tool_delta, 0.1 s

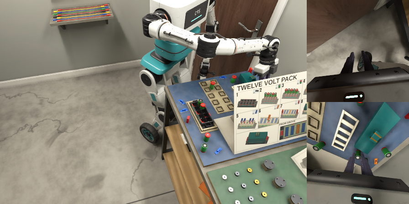R 563 755 753, 18 96 -22, 79 -1 61, 21. L 422 1303 1338, 0 100 0, -13 0 -99, 30. Base. Camera 1672, 0 74 67, 100 0 0

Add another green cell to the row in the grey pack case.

R499500495500500500479
